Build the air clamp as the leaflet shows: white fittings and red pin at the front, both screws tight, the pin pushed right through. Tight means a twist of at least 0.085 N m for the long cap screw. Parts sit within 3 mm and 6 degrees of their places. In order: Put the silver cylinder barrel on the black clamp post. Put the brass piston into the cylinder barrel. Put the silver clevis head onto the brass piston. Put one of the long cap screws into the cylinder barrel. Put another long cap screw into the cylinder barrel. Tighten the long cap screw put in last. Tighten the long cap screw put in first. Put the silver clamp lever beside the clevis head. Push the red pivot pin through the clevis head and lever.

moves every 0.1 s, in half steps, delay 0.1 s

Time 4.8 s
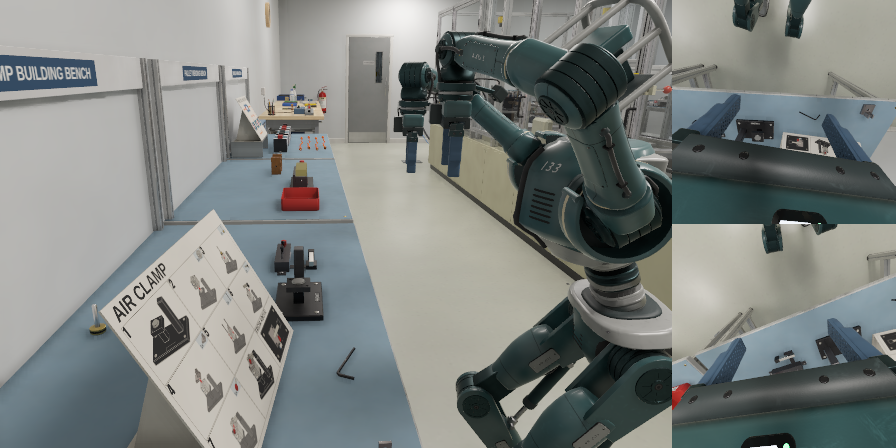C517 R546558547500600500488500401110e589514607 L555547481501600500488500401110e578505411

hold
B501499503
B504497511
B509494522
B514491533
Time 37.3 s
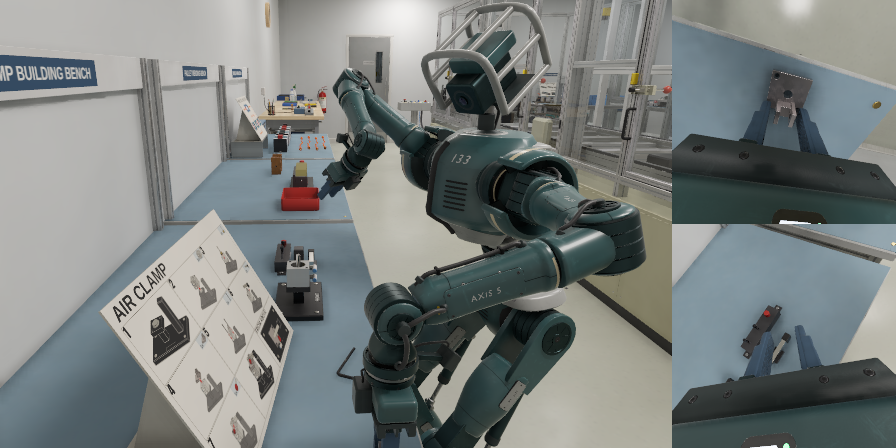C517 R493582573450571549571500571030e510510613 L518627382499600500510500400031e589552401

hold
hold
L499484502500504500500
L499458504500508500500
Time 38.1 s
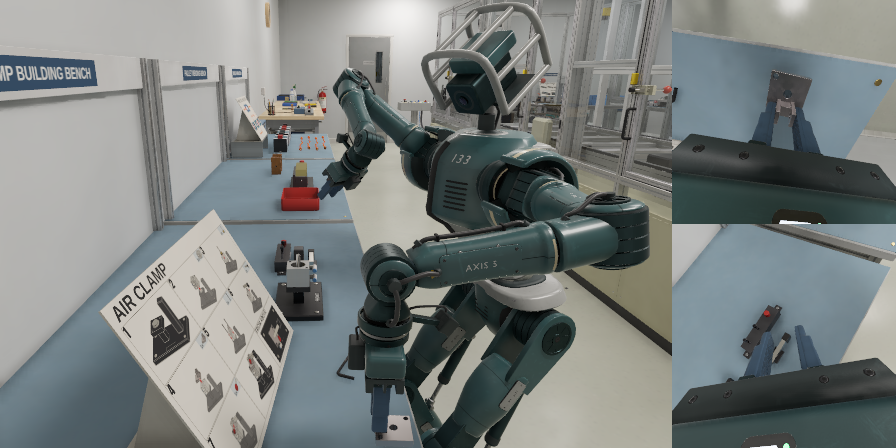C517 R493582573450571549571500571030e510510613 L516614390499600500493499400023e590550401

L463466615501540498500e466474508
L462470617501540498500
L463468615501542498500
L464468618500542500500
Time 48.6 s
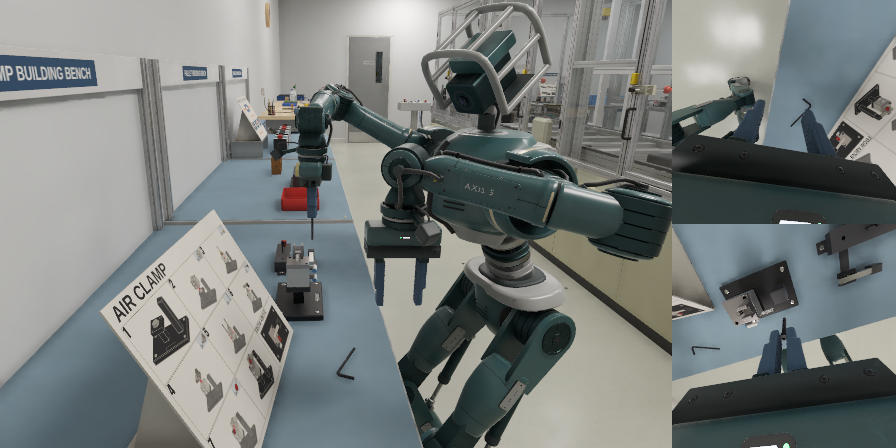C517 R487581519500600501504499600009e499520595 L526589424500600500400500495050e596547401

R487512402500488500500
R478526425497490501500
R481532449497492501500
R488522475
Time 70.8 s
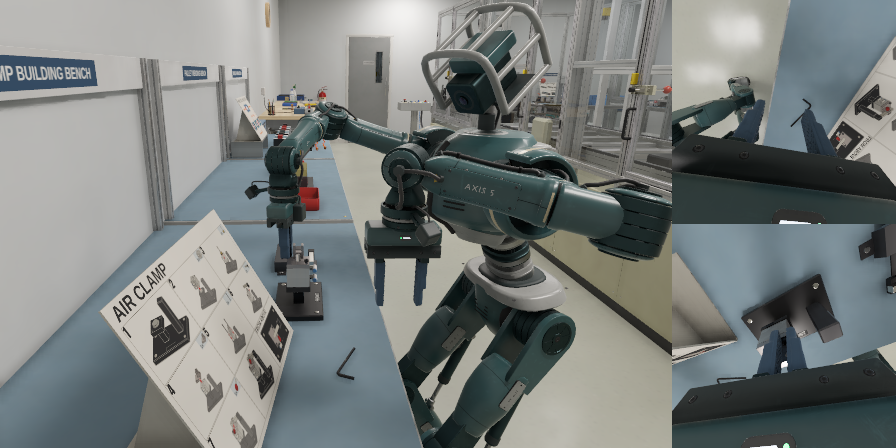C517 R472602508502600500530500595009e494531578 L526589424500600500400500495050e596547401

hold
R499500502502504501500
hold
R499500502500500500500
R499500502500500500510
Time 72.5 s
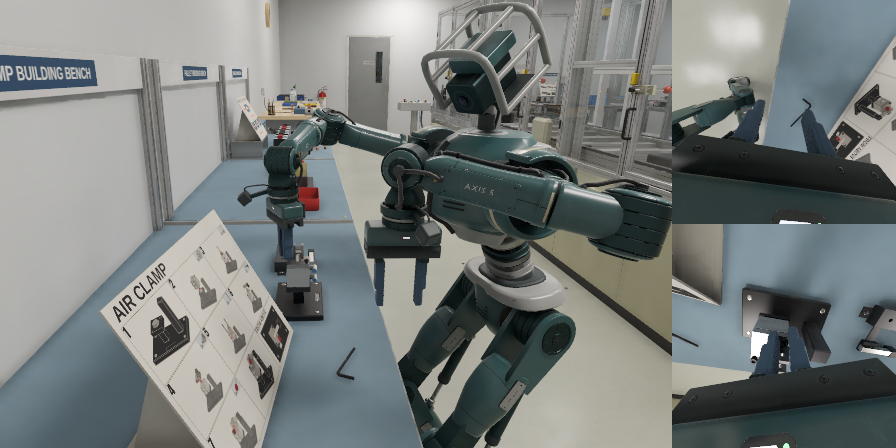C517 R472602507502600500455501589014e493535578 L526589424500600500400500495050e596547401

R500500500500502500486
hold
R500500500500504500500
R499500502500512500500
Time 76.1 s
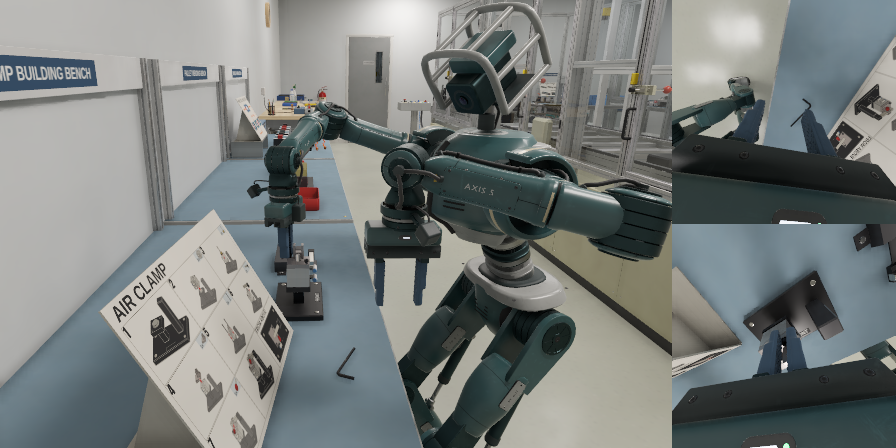C517 R472602508502600500540500592009e495531578 L526589424500600500400500495050e596547401

L500500500
R500500500500500500500
R500500500500500500510
R500500500500498500505
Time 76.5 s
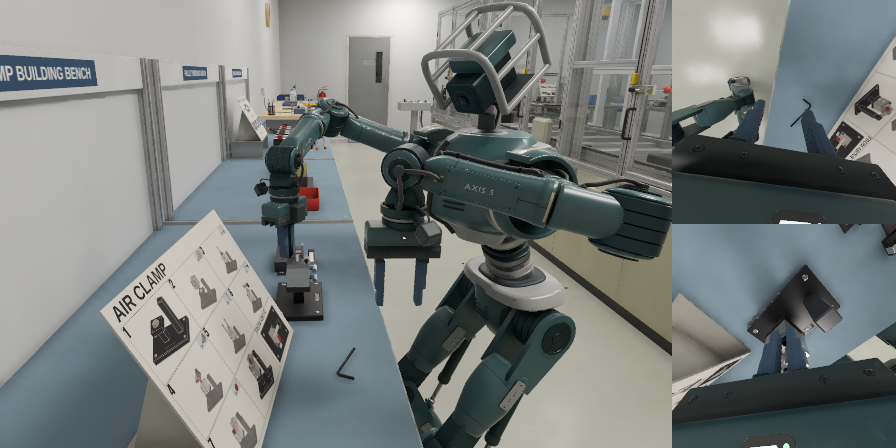C517 R472602509501600500551499586009e495529578 L526589424500600500400500495050e596547401

R500500500500496500500
R498500499500488500500
R499500497500472500500
R499500494498434499500
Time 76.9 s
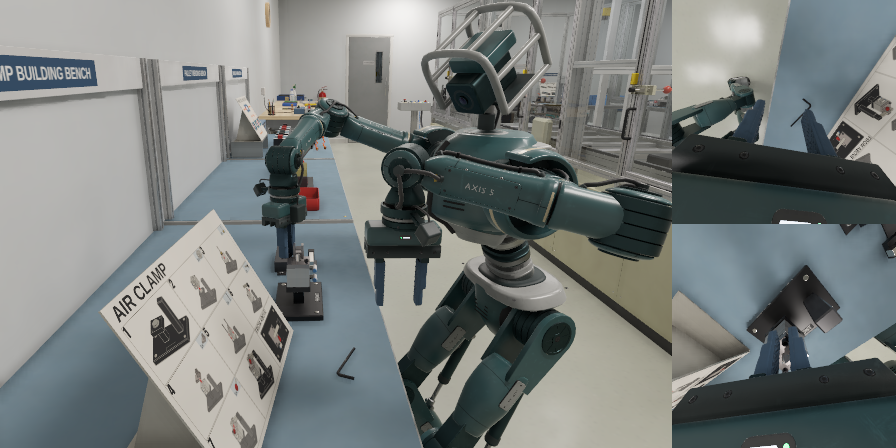C517 R472602509501600500547499588014e495530578 L526589424500600500400500495050e596547401

R500500493498400499500
R500502493497384501500
R500500493497388501500
R501500496500428500500
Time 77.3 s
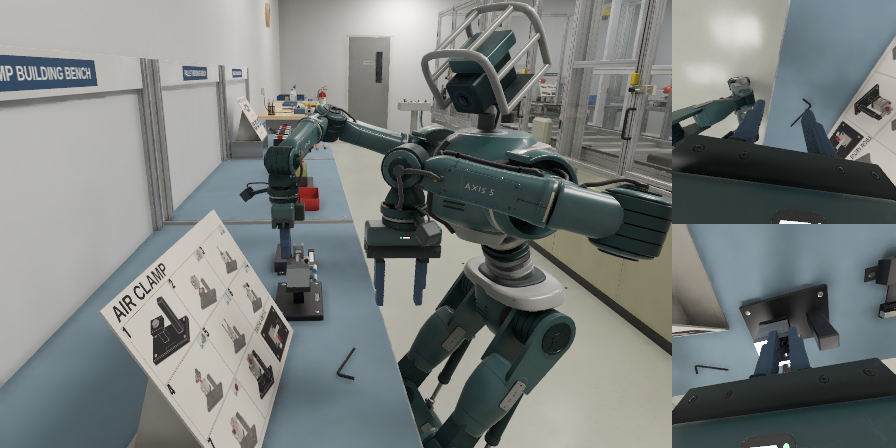C517 R472602507502600500486500599014e494534578 L526589424500600500400500495050e596547401

R499500497500472500500
hold
hold
R502500501500502500486
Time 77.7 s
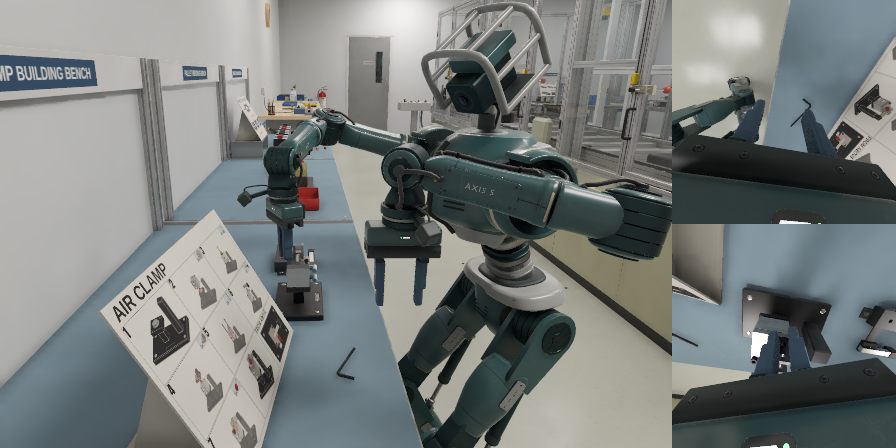C517 R472602507502600500455501589014e493535578 L526589424500600500400500495050e596547401

R502500501500504500500
R499500502500512500500
R498500503500528500500
R498500506502566501500
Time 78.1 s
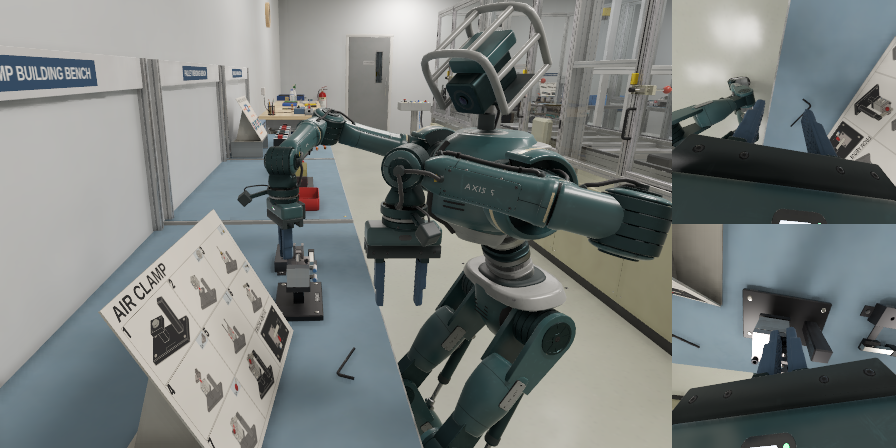C517 R472602507502600500458501591009e493535578 L526589424500600500400500495050e596547401

R499500509503600499500e507478500
R502500508503618499500
R502500508503612499500
R501500506502572501500
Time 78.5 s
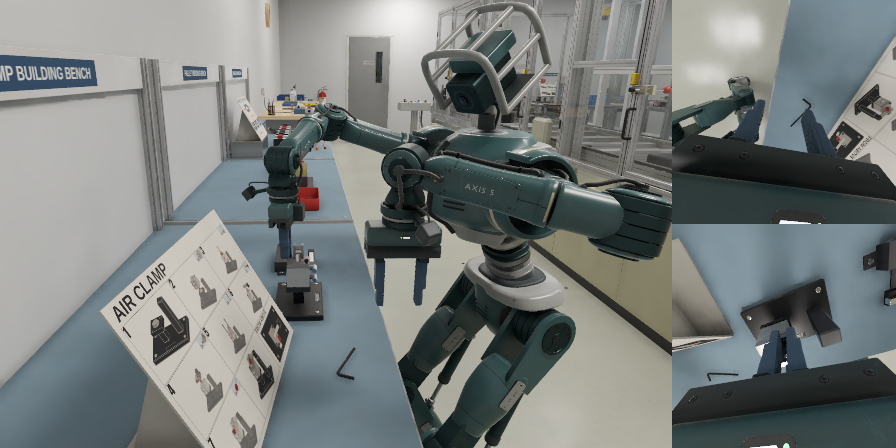C517 R472602508502600500521500598009e494532578 L526589424500600500400500495050e596547401

hold
hold
R500500500
R500500500500500500510
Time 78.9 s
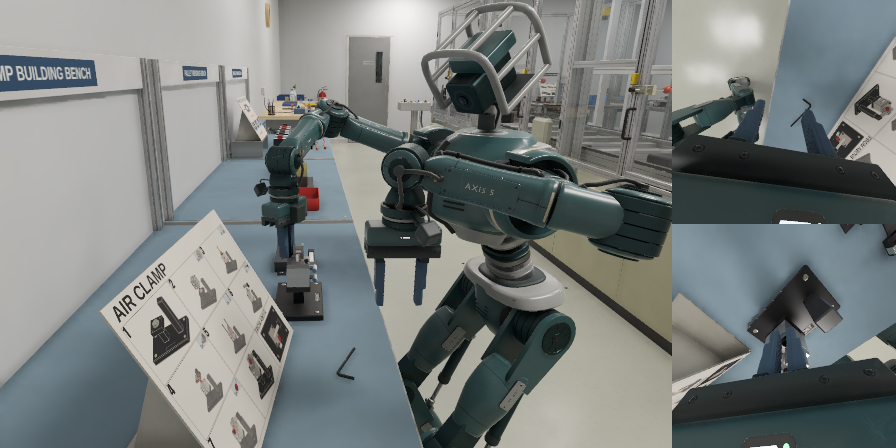C517 R472602509501600500550500586009e495530578 L526589424500600500400500495050e596547401

R500500500500500500505
R500500500500498500500
R500500500500488500500
R499500497500472500500
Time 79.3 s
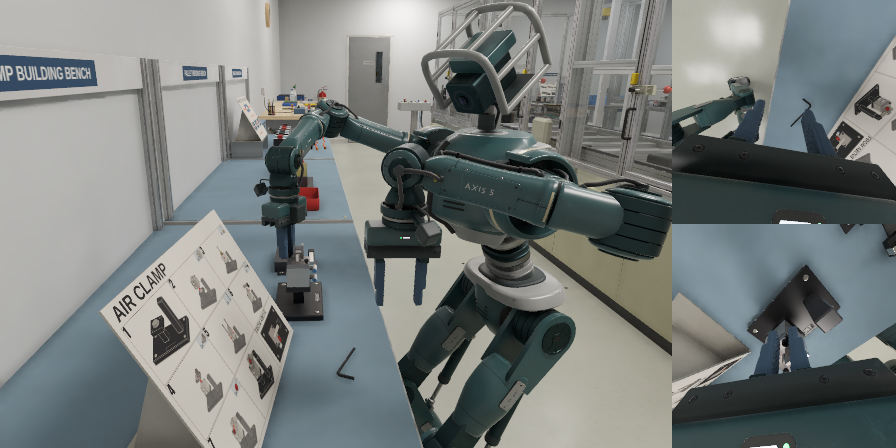C517 R472602509501600500549500587014e495530578 L526589424500600500400500495050e596547401

R499500494500436500500
R498500492498400499500
R500500493498382499500
R500500493497386501500
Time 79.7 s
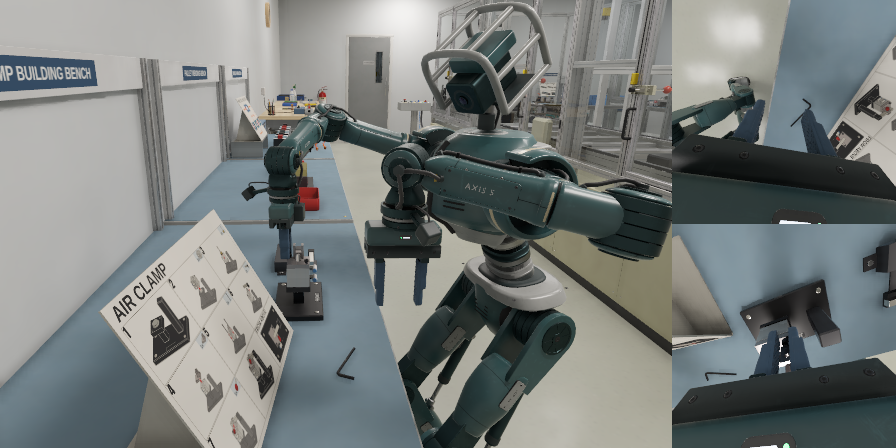C517 R472602507502600500497500600014e494533578 L526589424500600500400500495050e596547401

R501500496499426502500
hold
hold
hold
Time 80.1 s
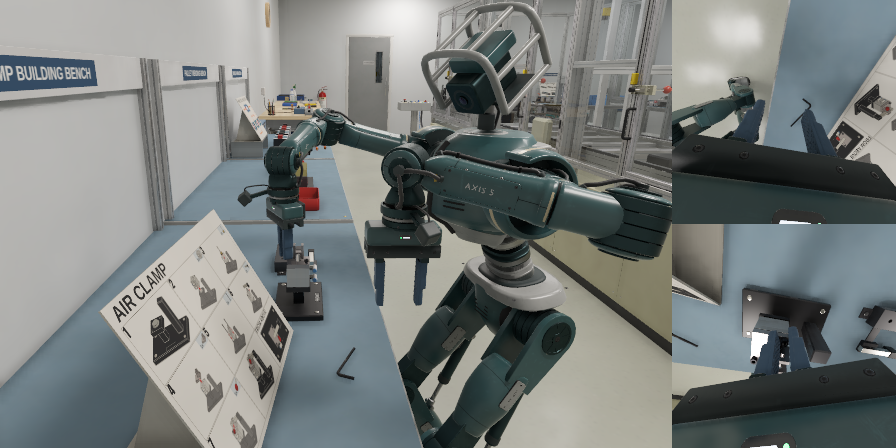C517 R472602507501600500455501589014e493535578 L526589424500600500400500495050e596547401

R500500500500502500486
R500500500500504500500
R500500500500512500500
R501500503500528500500
R499500504501564498500e506484499
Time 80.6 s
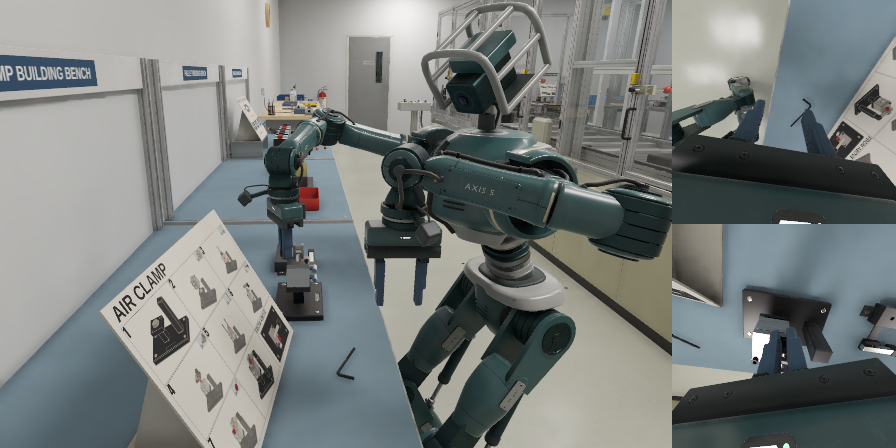C517 R472602507501600500459501591009e493535578 L526589424500600500400500495050e596547401

R500500507503600499500
R502500508503618499500
R502500508502614501500
R502500504502572501500
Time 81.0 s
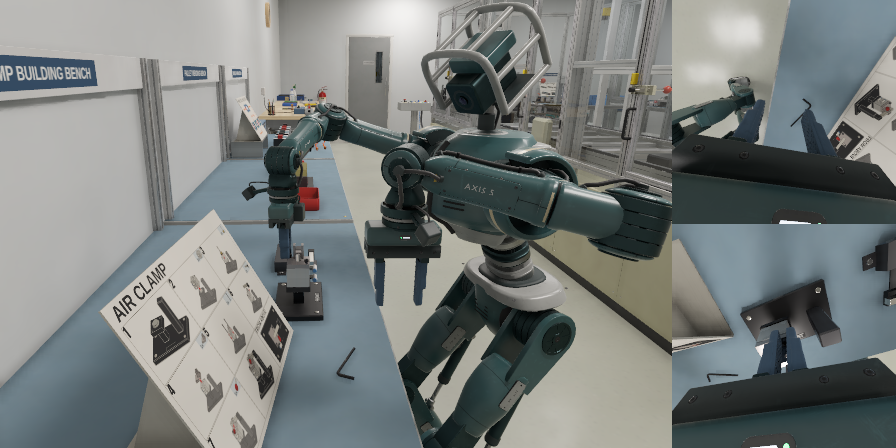C517 R472602508502600500521500598009e494532578 L526589424500600500400500495050e596547401

R502500501
R500500500501504498500
hold
hold
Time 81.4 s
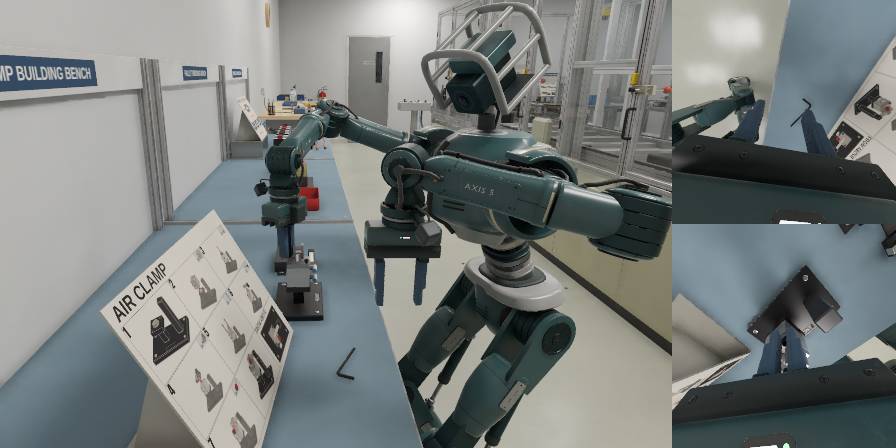C517 R472602509501600500550499586009e495530578 L526589424500600500400500495050e596547401

R500500500500500500510
R500500500500496500505
R501500498500488500500
R499500497500472500500
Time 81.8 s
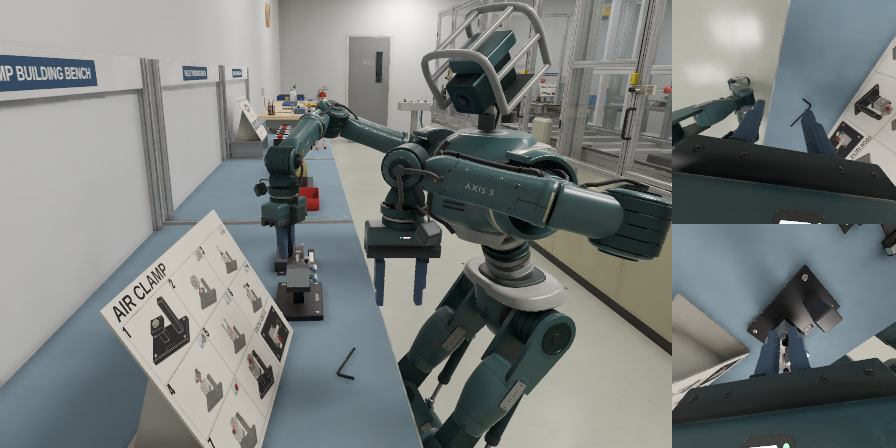C517 R472602509502600500550499587014e495530578 L526589424500600500400500495050e596547401

R498500496497436501500
R499500494497400501500
R500500493498382499500
R501500491498386499500
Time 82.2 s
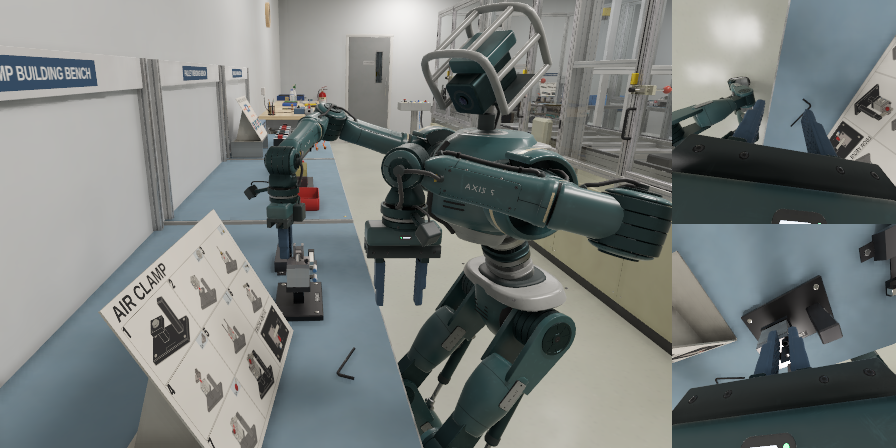C517 R472602508501600500508500600014e494533578 L526589424500600500400500495050e596547401

R501502496499428502500
R500500500499472502500
R500500500
hold
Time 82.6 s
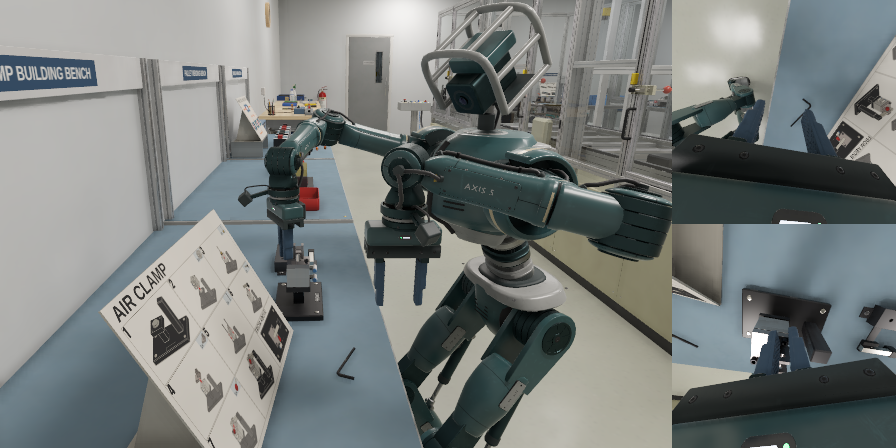C517 R472602507501600500455501589014e493536578 L526589424500600500400500495050e596547401

R500500500500502500486
hold
R500500500500504500500
R499500502500514500500e502492497
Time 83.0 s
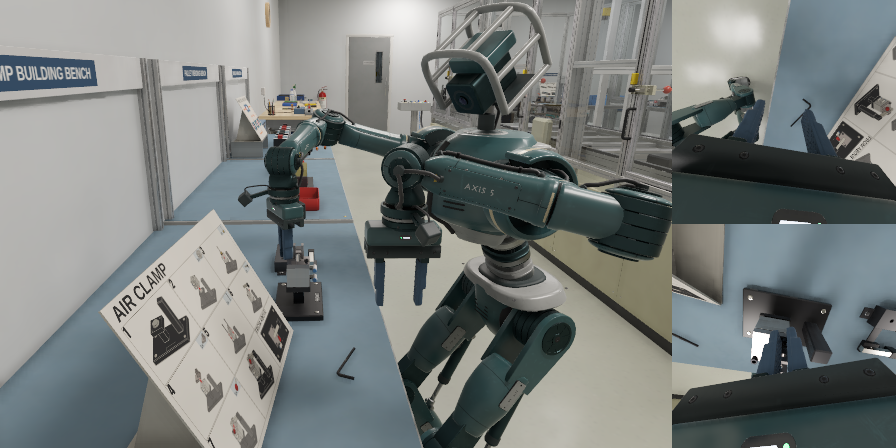C517 R472602507502600500455501589009e493536578 L526589424500600500400500495050e596547401

R499500502502528501500
R499500504503564499500
R500500507501600498500
R502500508503618499500
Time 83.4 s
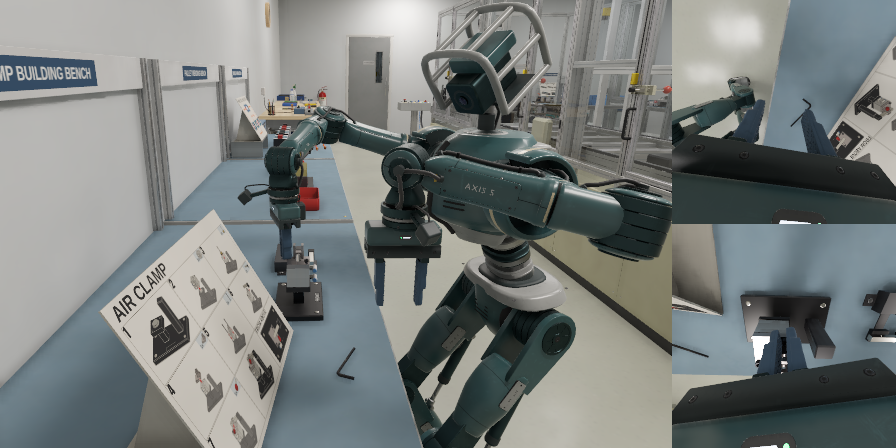C517 R472602507501600500478500598009e494534578 L526589424500600500400500495050e596547401

R502500508503612499500
R501500506503572499500
R501500503500528500500
R500500500
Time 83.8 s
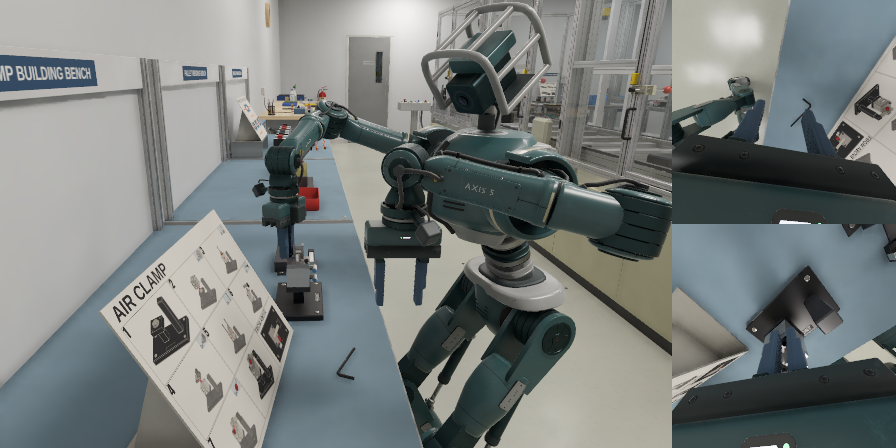C517 R472602509502600500549499587009e495531578 L526589424500600500400500495050e596547401

hold
R500500500500500500510
R500500500500498500505
R500500500500496500500
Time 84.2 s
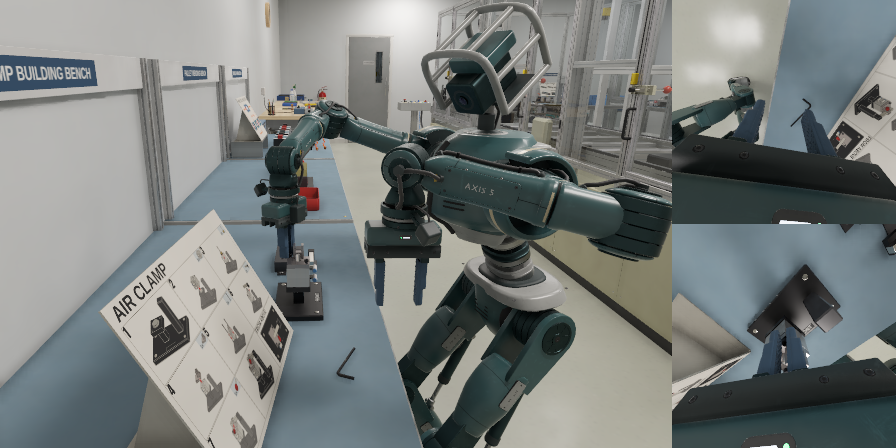C517 R472602509502600500551499586012e495531578 L526589424500600500400500495050e596547401

R498500499500488500500
R499500497500472500500
R499500494500436500500
R500500493500400500500e496512495
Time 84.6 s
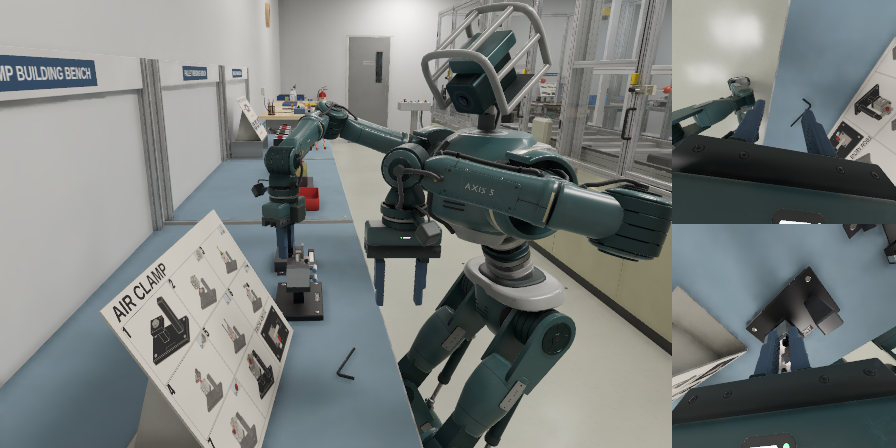C517 R472602508502600500542499591014e494531578 L526589424500600500400500495050e596547401

R500500493497382501500
R500500493497386501500
R499500497500428500500
R499500497500472500500
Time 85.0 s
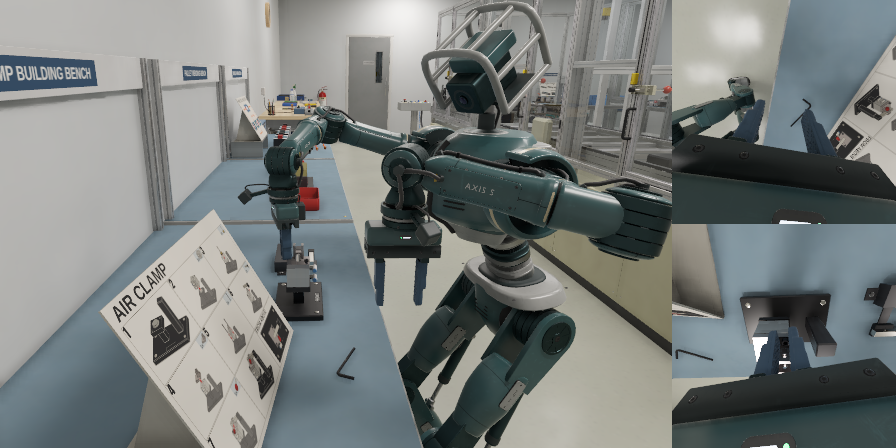C517 R472602507502600500466501594014e493535578 L526589424500600500400500495050e596547401

hold
hold
R502500501500502500486
R502500501500504500500
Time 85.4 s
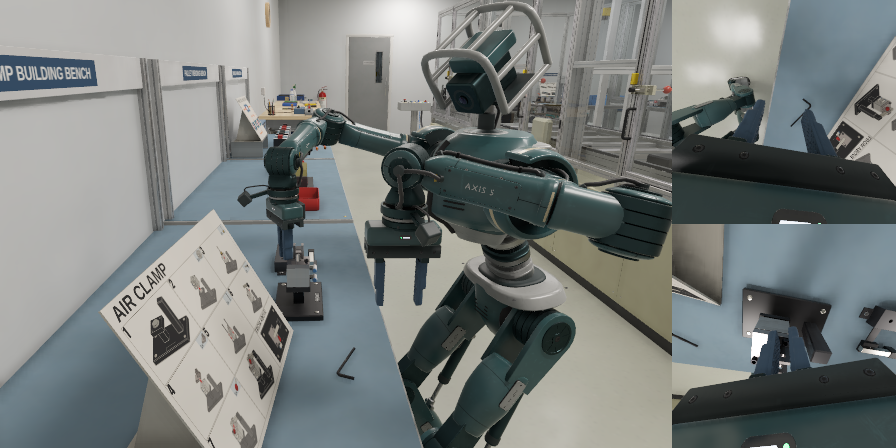C517 R472602507502600500455501589014e493535577 L526589424500600500400500495050e596547401

R499500502500512500500
R499500502500528500500
R498500506502566501500
R498500506502600501500
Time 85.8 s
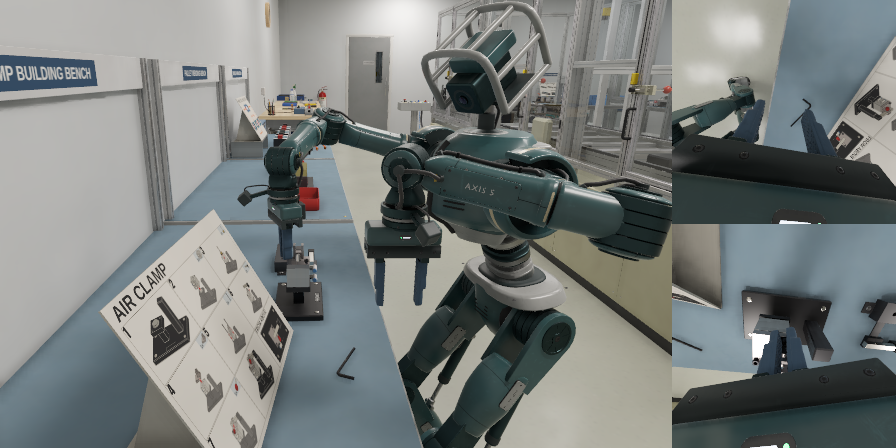C517 R472602507502600500464501593009e493535578 L526589424500600500400500495050e596547401

R500500507503616499500e509478501
R502500508503612499500
R501500506503572499500
R501500503500528500500
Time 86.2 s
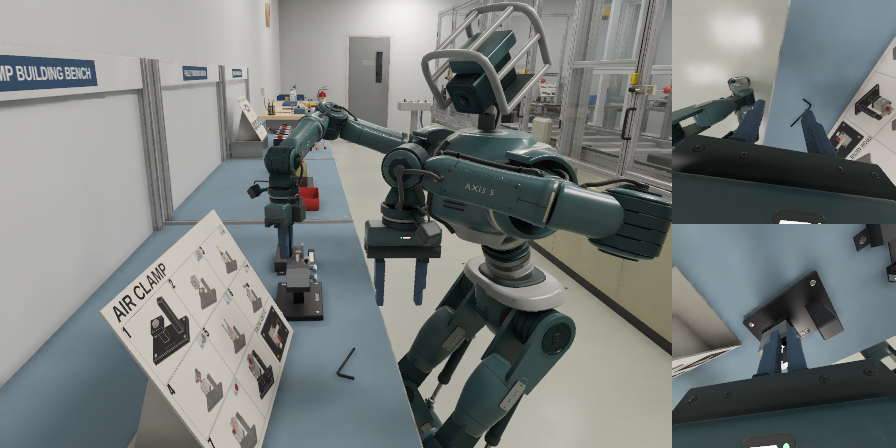C517 R472602508501600500539500592009e495531578 L526589424500600500400500495050e596547401

hold
R500500500500500500500
R500500500500500500510
R500500500500500500505
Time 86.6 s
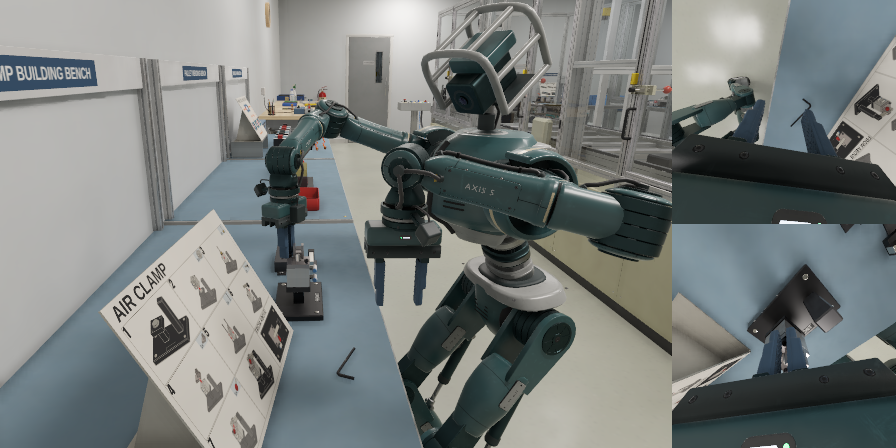C517 R472602509501600500551499586009e495530578 L526589424500600500400500495050e596547401

R500500500500496500500
R498500499500488500500
R499500497500472500500
R499500494500436500500
